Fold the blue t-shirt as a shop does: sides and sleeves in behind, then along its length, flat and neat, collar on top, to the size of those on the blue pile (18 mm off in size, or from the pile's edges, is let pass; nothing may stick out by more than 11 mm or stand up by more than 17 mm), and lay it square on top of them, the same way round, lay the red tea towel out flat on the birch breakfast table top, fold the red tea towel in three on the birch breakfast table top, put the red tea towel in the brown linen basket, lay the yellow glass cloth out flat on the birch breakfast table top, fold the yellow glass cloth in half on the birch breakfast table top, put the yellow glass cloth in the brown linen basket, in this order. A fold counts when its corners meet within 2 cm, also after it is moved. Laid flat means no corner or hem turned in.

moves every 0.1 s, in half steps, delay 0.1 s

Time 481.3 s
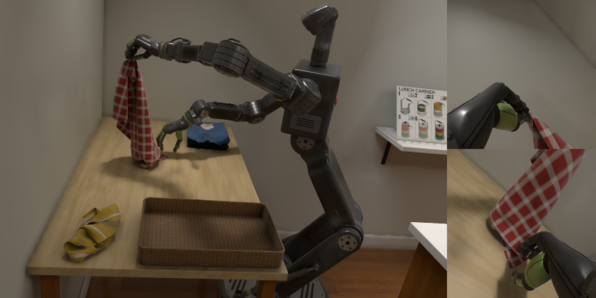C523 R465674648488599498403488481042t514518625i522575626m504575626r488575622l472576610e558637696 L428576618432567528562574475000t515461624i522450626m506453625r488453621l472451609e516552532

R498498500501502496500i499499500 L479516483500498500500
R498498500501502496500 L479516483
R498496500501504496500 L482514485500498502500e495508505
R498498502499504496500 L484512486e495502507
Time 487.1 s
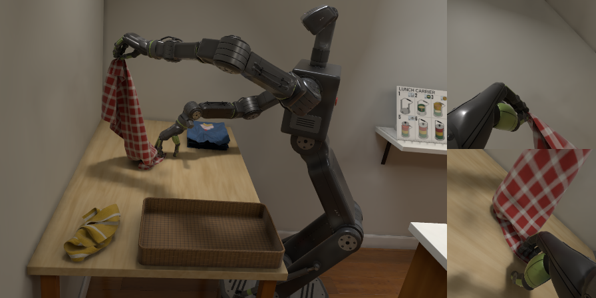C523 R466681648506600501401506485041t515519624i521575626m504575625r488575622l472577609e552632692 L419575611431567527562574476000t515461624i522450626m506453625r488453621l472451609e516550534

R529500506
R527500504
R521500503
R516500502
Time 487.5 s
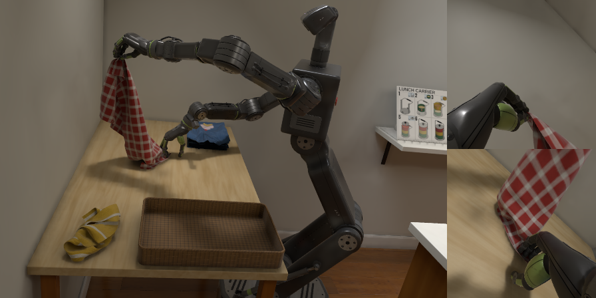C523 R471681649506600501401506485041t515519624i522575626m504575625r488575622l472577609e555634696 L419575611431567527562574476000t515461624i522450626m506453625r488453621l472451609e516550534

R512500502i499500500
hold
Rm501500500
hold
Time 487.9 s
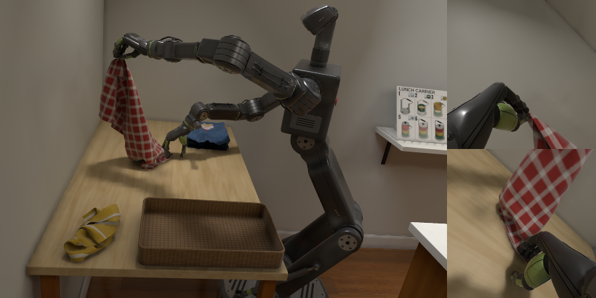C523 R472681649506600501401506485041t515519624i521575625m504575625r488575622l472577609e556635697 L419576611431567527562574476000t515461624i522450626m506453625r488453621l472451609e516550534

hold
Ri500499499
hold
hold
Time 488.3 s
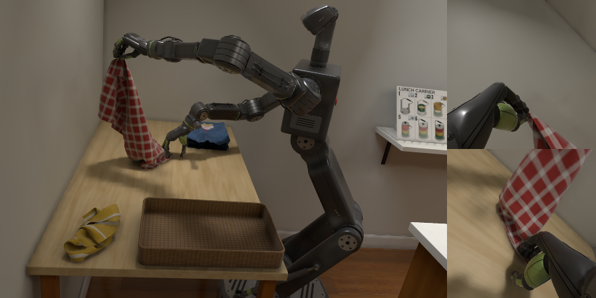C523 R472681649506600501401507485041t515519624i521575625m504575625r488575622l472577609e556635697 L419576611431567527563574476000t515461624i522450626m506453625r488453621l472451609e516550534

hold
Ri500501501
Rm499501501
hold
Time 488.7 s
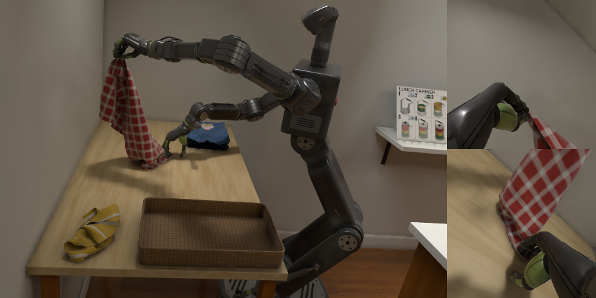C523 R472681649507600501401507485040t515519624i521574625m505574625r488575622l472577609e556635697 L419576611431567527563574476000t515461624i522450626m506453625r488453621l472451609e516550534

hold
hold
hold
hold
hold
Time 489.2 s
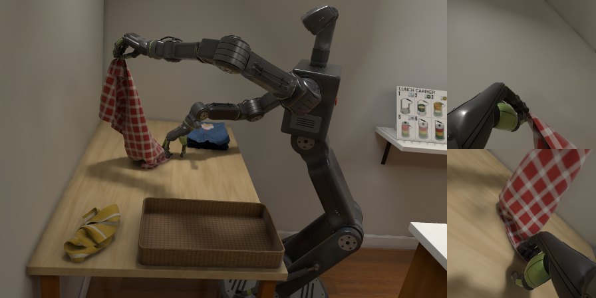C523 R472681649507600501401507485041t515519624i521574625m504574625r488575622l472577609e556635697 L419575611431567527562574476000t515461624i522450626m506453625r488453621l472451609e516550534

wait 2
Ri501501500
Rt500505500i500495500m500495500r500495500l500496500
R502502502500500502500
R500502502499500504500m500495500r500495500l500495500
R500502502499500506500t500504500i500495500m500495500r500495500l500495500
